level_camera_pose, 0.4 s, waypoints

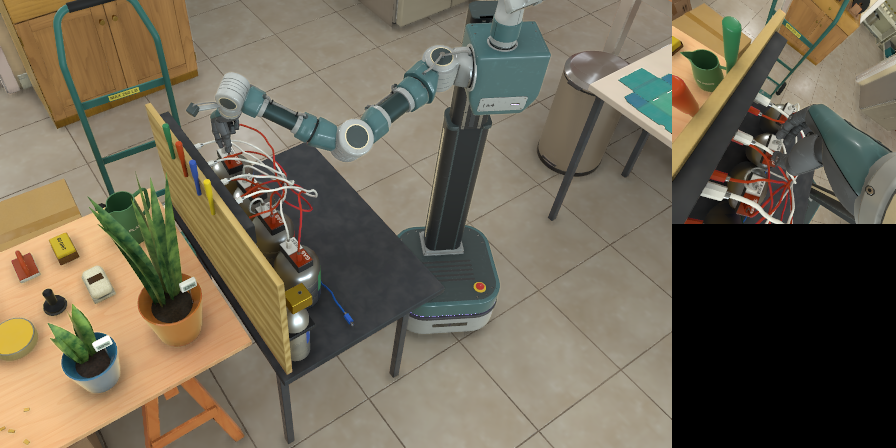R -290 1228 1292, 8 97 -24, -46 24 85, 18, tips 15 31 124, 23 64 125, 6 64 125, -10 40 66, -22 39 60. Base. Camera 2334, 1 77 64, 100 -1 0
R428807573508597476454524585018t500500500i500500500m500500500r500500500l500500500 B500500500

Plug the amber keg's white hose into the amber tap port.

R419812566505597476457524587019t500499500r500500501
